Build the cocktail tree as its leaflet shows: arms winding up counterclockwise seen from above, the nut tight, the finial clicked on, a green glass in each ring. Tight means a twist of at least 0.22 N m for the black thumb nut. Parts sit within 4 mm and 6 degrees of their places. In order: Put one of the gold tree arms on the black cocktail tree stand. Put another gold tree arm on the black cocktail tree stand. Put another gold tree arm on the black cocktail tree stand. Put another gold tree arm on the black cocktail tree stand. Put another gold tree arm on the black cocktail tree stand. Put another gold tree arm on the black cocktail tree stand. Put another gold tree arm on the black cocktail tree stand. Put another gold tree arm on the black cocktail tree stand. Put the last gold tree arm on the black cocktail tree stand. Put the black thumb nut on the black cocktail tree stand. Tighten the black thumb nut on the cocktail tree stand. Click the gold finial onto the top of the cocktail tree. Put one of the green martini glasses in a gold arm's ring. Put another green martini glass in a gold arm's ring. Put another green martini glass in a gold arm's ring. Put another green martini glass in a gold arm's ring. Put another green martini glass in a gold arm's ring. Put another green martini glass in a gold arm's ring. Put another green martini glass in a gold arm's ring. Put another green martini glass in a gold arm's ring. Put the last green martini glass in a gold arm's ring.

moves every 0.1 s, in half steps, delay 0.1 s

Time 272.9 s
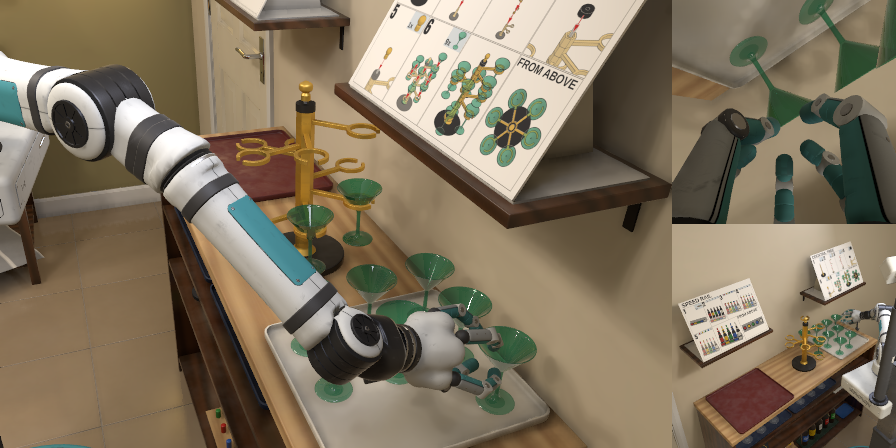C529 R555649428576542550535409523030t500480646i535489646m514520647r486520647l465489647e431570440

R512514517
R515520518
R514520516
R512520515
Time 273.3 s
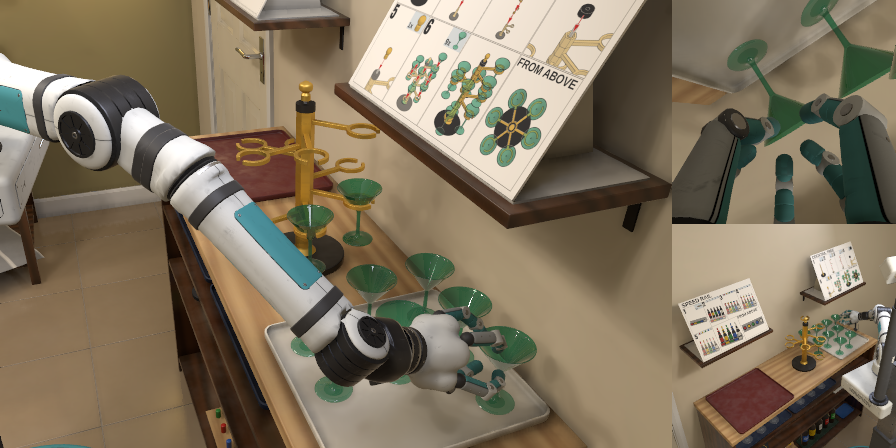C529 R558652430576543550536410523030t500480646i535489646m514520647r486520647l465489647e432574441

R509516512
R504508505
hold
hold
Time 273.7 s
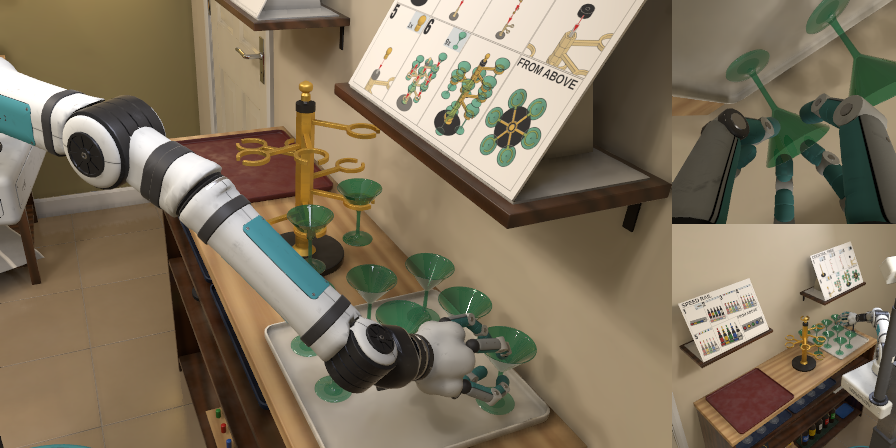C529 R560656432576543550536410523030t500480646i535489646m514520647r486520647l465489647e433580442

R496498501
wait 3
R497496503
hold
hold
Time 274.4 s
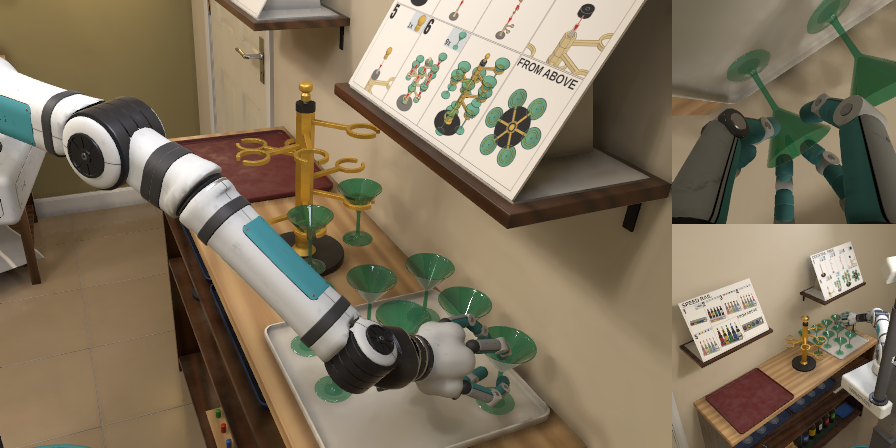C529 R560656432576542550535409523030t500480646i535489646m514520647r486520647l465489647e433580442

hold
Rt500508499m497496500r502496500
hold
Rt500508499r502496500
Rt500508499m497496500r503496500
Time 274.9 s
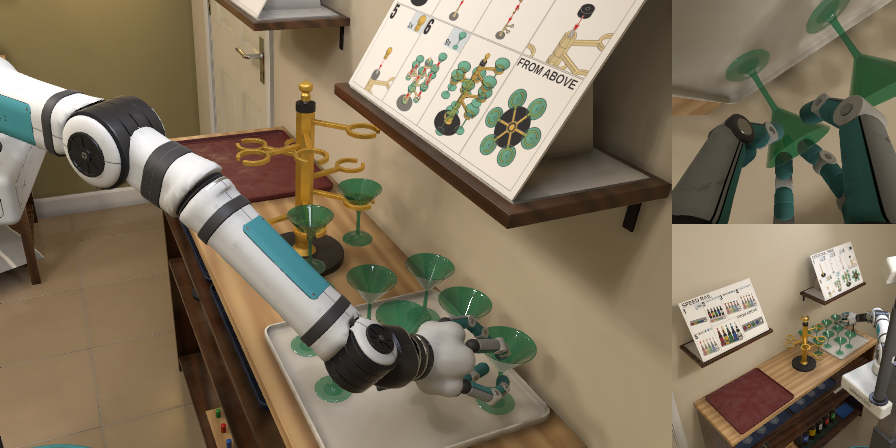C529 R560656432576542550535409523021t500487646i535489646m512517647r487517647l465489647e433580442

Rt500508498
Rt500509497m498496500r503497500
Rm498496500r503496500
Rt500504498m498496500
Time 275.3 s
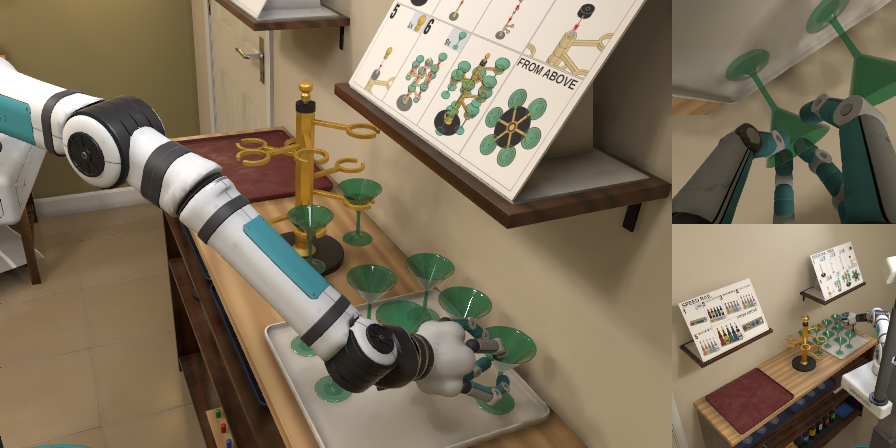C529 R560656432576542550535409523010t500496643i535489646m510515648r490514647l465489647e433580442

Rt500505498m498496500r502496500
Rm498496500r502496500
Rt500506498m499495499
Rm499495500r501496500
R498494501t500506496r501495499
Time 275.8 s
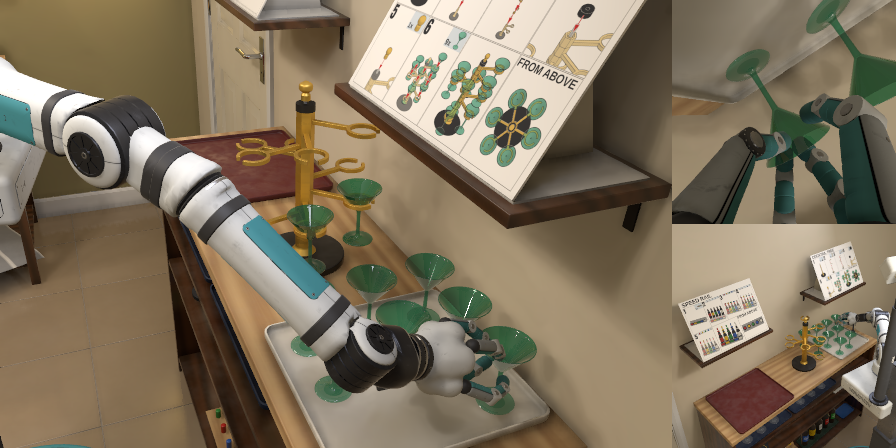C529 R560656432576542550535409523007t500498644i535489646m509513649r491513649l465489647e433580442

R496482501t500508493m499494498
R494468500
R488460496
R483464495
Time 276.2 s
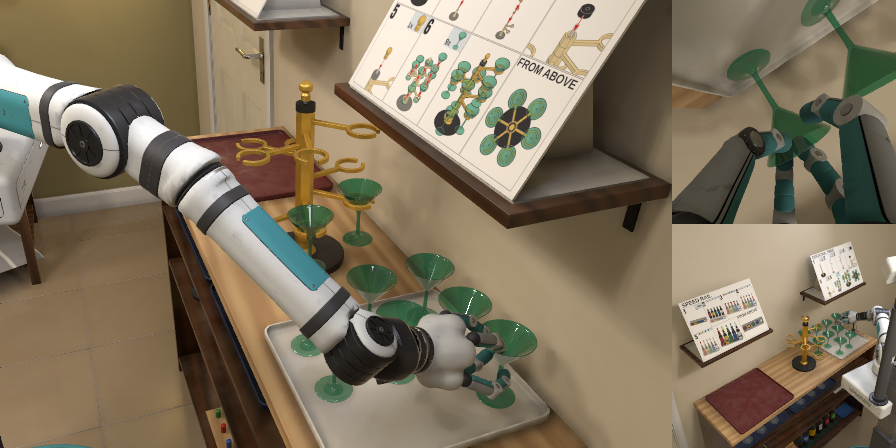C529 R559652432576542549535409523005t500498643i535489646m509513650r492512650l465489647e433576442

R487478498t500502497
Rt500502498
R497498503502498499500
Rt500506496
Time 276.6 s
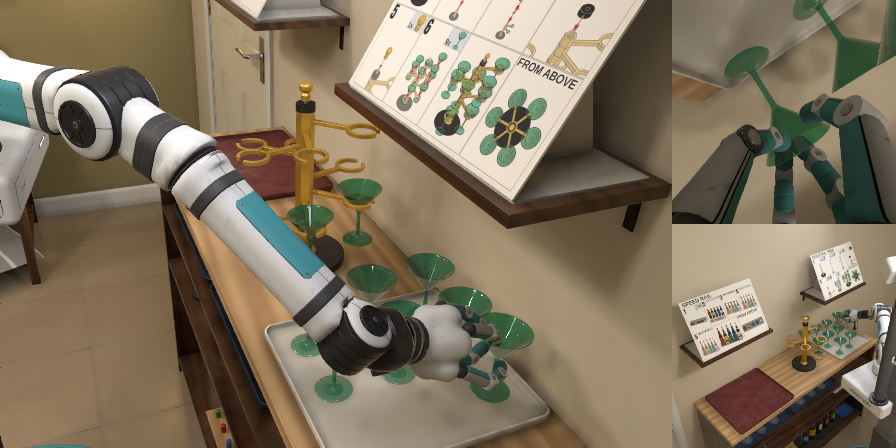C529 R558649431576542550535409523006t500497643i535489646m509512650r492512649l465489647e432570442

R498496501t500508495
R498494501499500498500t500509494
hold
hold
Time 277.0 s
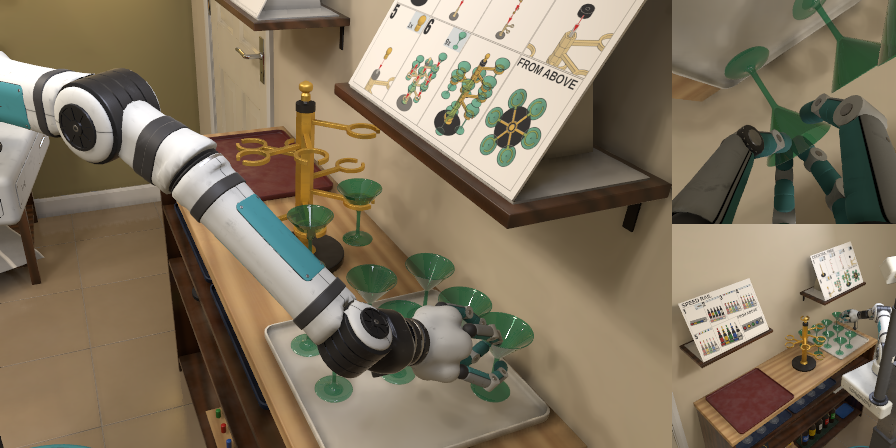C529 R558649431576542550535409523005t500498643i535489646m509512650r492512650l465489647e432571441

R490480502500496500500
R481460501500492500500
R468440501500488500500
R459428504499484498500
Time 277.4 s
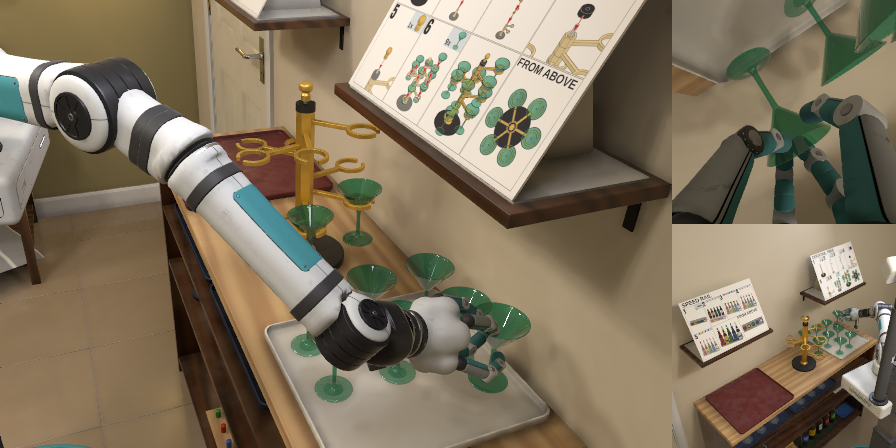C529 R555643431574542553534409525005t500498643i535489646m509512650r492512650l465489647e431568441

R453420506499482498500
R447422513500480500500
R442430521500478500500
R438440529500476500500
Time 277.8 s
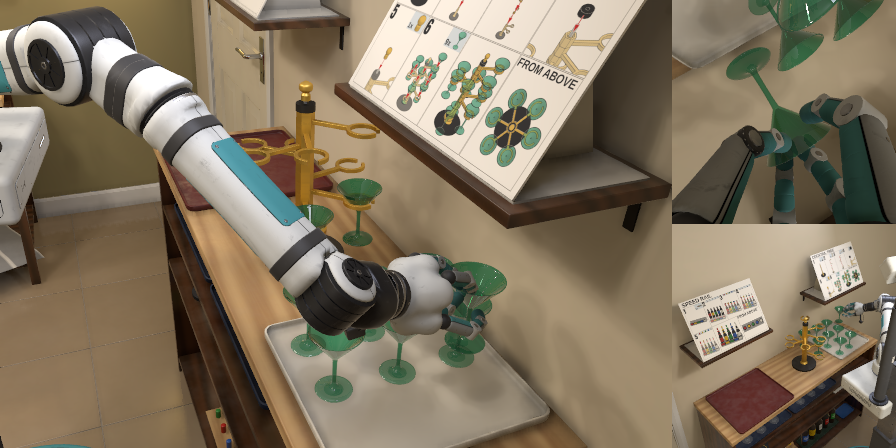C529 R545627434566542562530409529005t500498642i535489646m509512650r492512650l465489647e427553440

R433456539500476500500
R430470547500478500500
R428482554501480502500
R429490556501480502500
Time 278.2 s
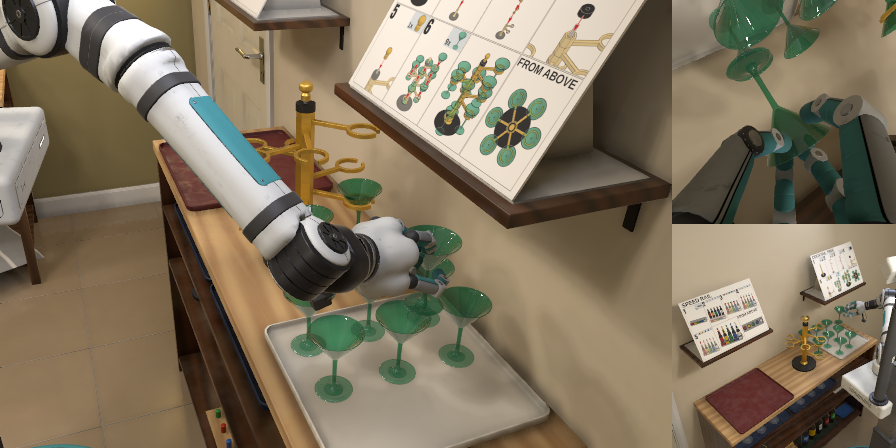C529 R530619443555542572525409534005t500498642i535489646m509512650r492512650l465489647e422539442

R427496556500482500500
R427498556500482500500
R425500557503484501500
R427502556503484501500
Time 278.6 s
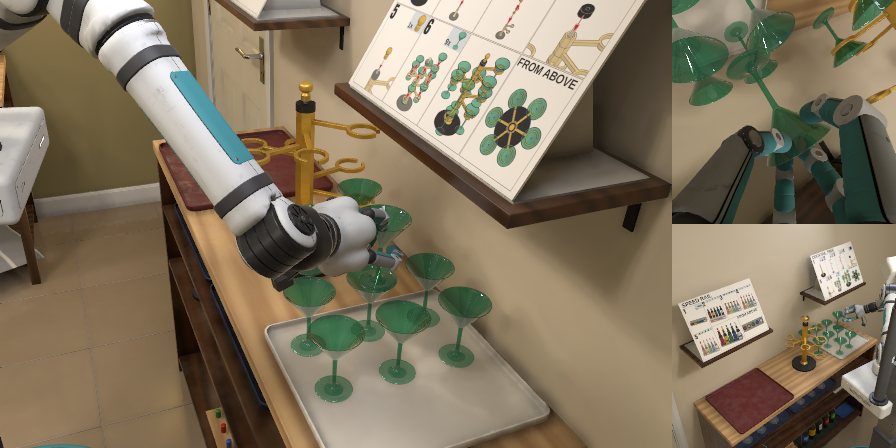C529 R517618453547542578521409536005t500498642i535489646m509512650r492512650l465489647e418529446

R428504558500484500500
R427508556500484500500
R426512555500486500500
R426514553500486500500
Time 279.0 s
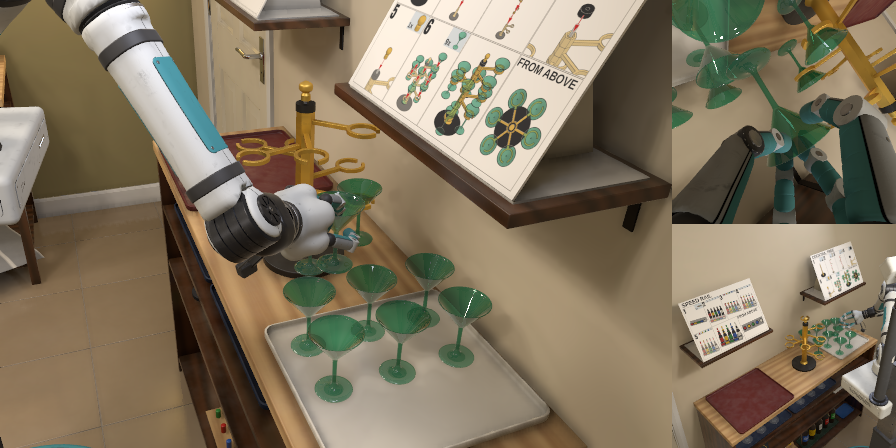C529 R499620467537542583517409538005t500498642i535489646m509512650r492512650l465489647e414522450

R427518550500484500500
R426524548500484500500
R428528548500482500500
R429530545498482501500
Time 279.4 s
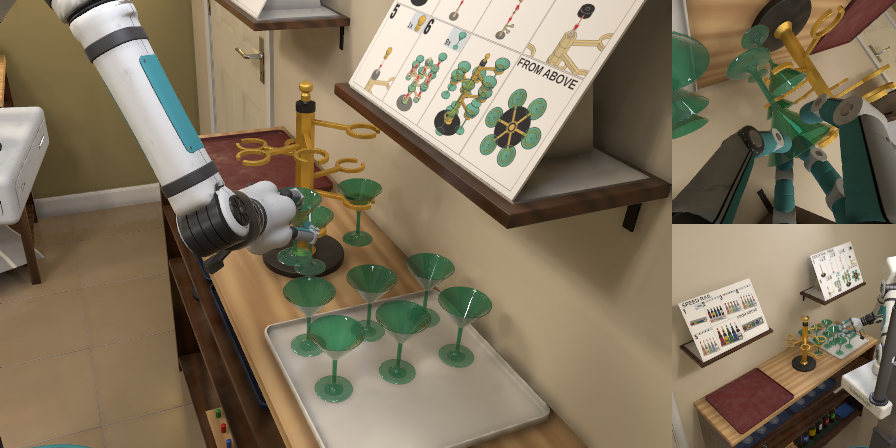C529 R483625479528542586512409540005t500498642i535489646m509512650r492512650l465489647e411517453

R430532542498482501500
R430534541498482501500
R431536540500484500500
R436534540501484502500
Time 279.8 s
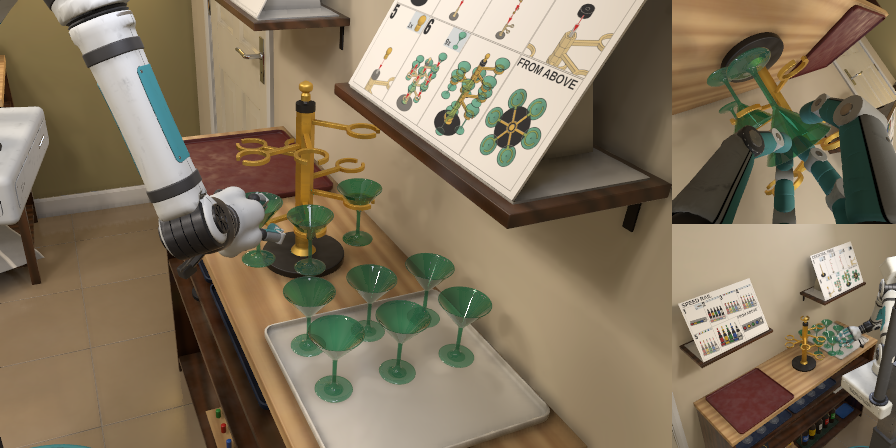C529 R468633488516543589507410542005t500498642i535489646m509512650r492512650l465489647e412517455

R442534538501484502500
R449532536500486500500
R460526536500488500500
R472520536500490500500
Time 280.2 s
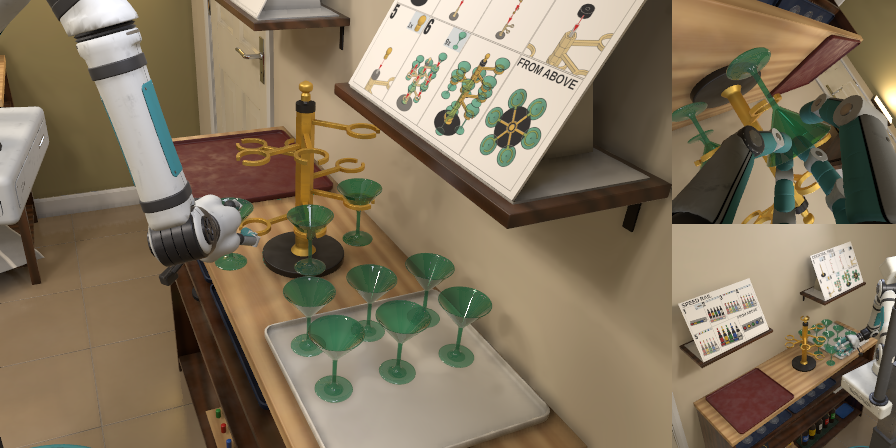C529 R456640497506543590503410543005t500498642i535489646m509512650r492512650l465489647e415519456

R494512530500494500500
R513502523
R513498512
hold
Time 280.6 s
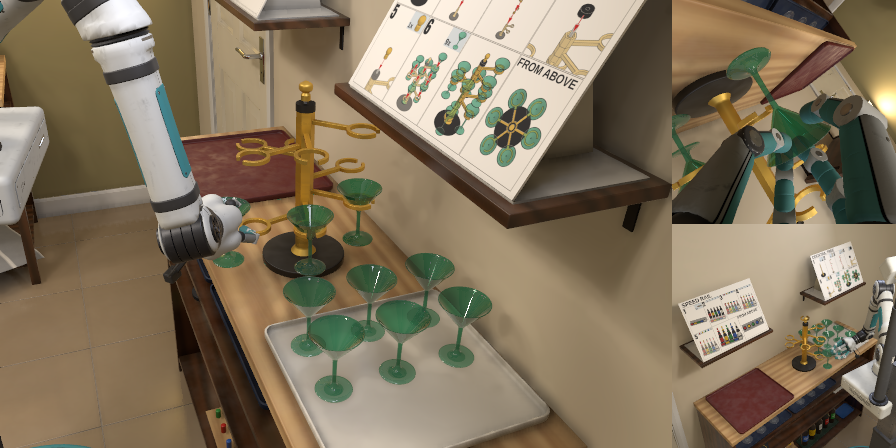C529 R455643503503543590502410543005t500498642i535489646m509512650r492512650l465489647e418521459

R499498498
hold
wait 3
R497500499
hold
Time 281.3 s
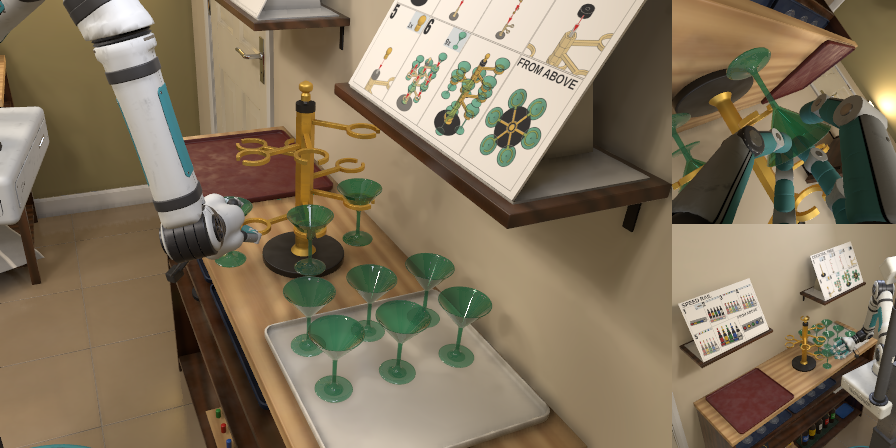C529 R456643503503543590502410543005t500498642i535489646m509512650r492512650l465489647e418521459

R499498498
hold
R497498499
R503498503502500499500
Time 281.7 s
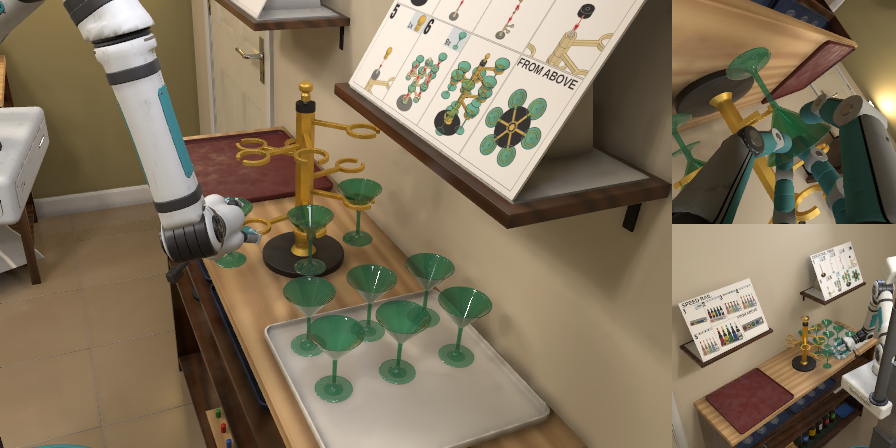C529 R456643503503543590502410543005t500498642i535489646m509512650r492512650l465489647e418522459

R513496512504498499500
R521496518
R525496521501500497500
R527496522
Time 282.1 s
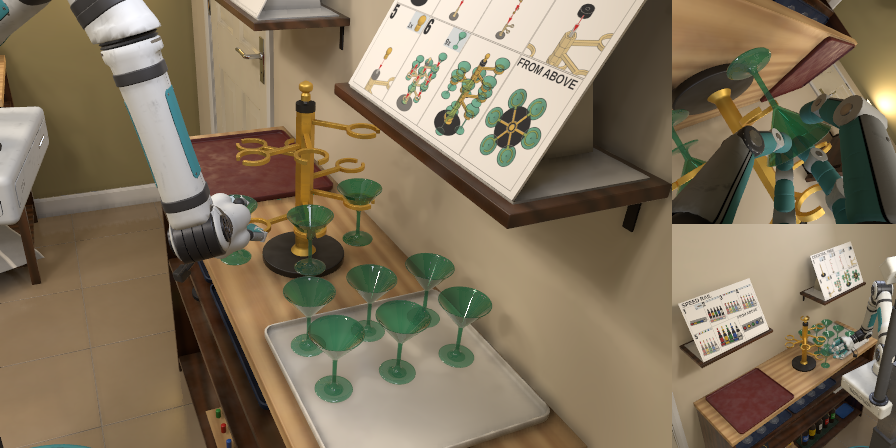C529 R459643505502541591501409541005t500498642i535489646m509512650r492512650l465489647e420523461

R528500524
R525508521
R516520513
R506524506
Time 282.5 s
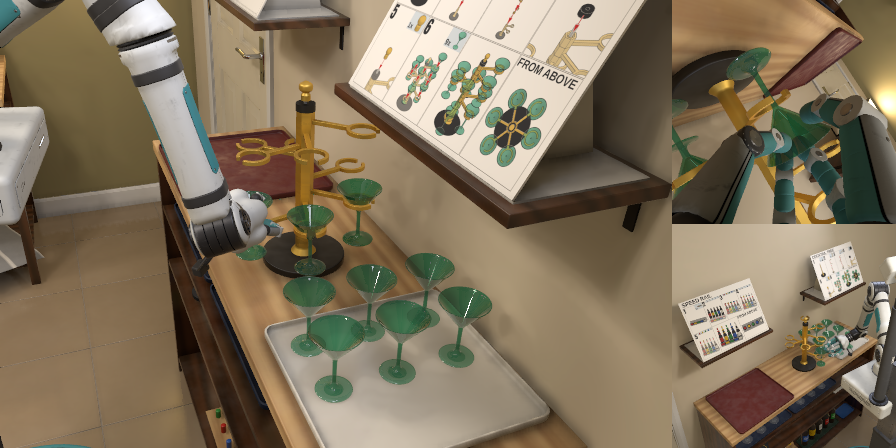C529 R465644510503541591500409541005t500498642i535489646m509512650r492512650l465489647e422525464

R501524502
R499518498
R497514499498500501500
R497508499
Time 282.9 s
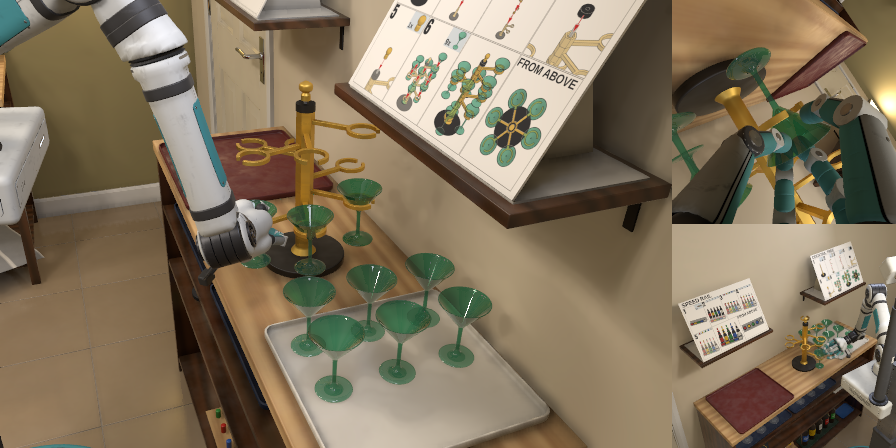C529 R466649511503541591500409541005t500498642i535489646m509512650r492512650l465489647e426529464

hold
hold
hold
Rt500490504m503504500r497504500
Rt500491503
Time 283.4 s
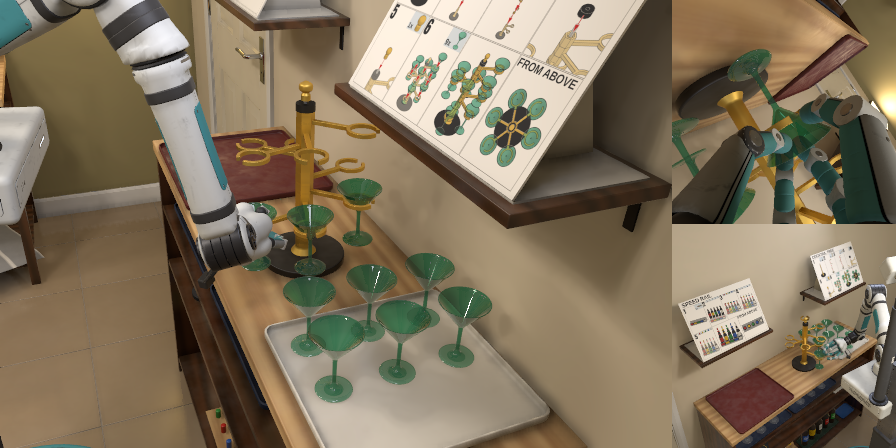C529 R466650511503542591500409542005t500498642i535489646m509512650r492512650l465489647e426530464

Rt500492502
Rt500492502m503504500r497504500
Rt500498500r497503500
R498500501t500501500m503503500r497503500
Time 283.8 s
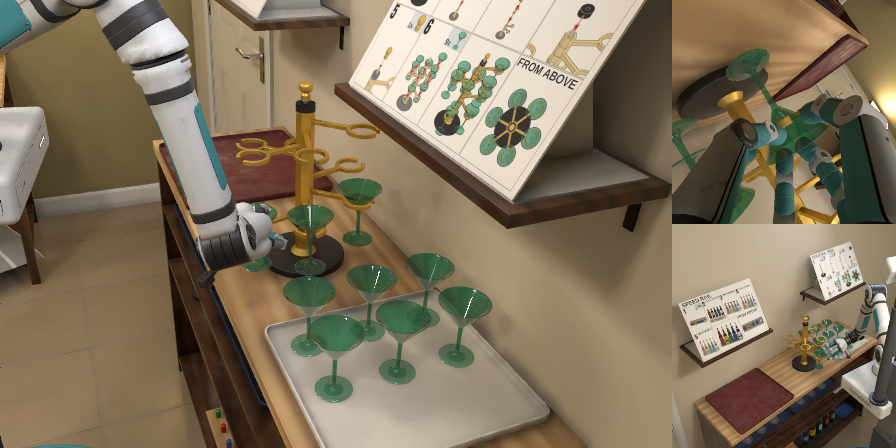C529 R466650511503542591500409542018t500489645i535489646m512516649r489516649l465489647e426530464

Rt500501501m503503500r497503500
Rm503504500r497504500
hold
Rm502504499r497504499
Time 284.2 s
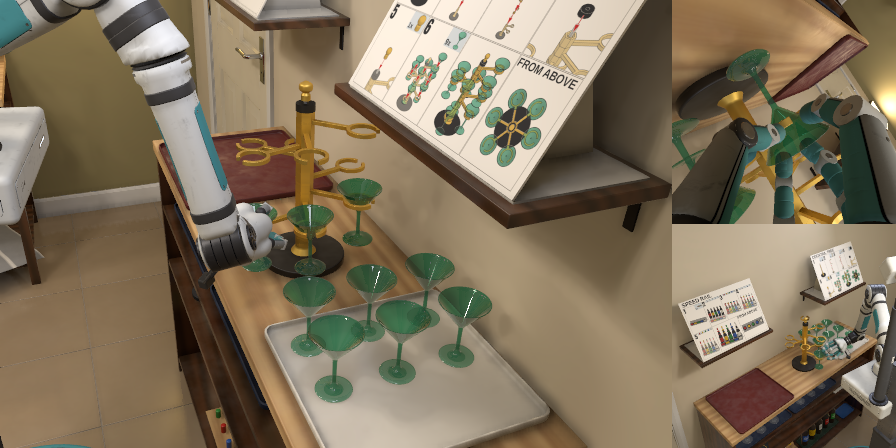C529 R466650511503542591500409542025t500488646i535489646m515520649r486520649l465489647e426530464

Rm502504499r497504499
Rm502503499
R499496498m500500498r500500498
R498488490
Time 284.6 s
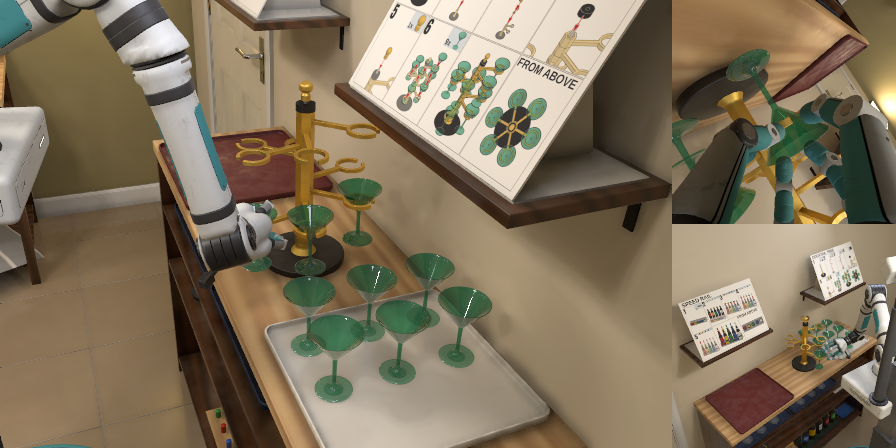C529 R466650511503542591500409542032t500488647i535489646m517524648r483524648l465489647e426530464

R497480480
R496472465
R497470456
R498476458
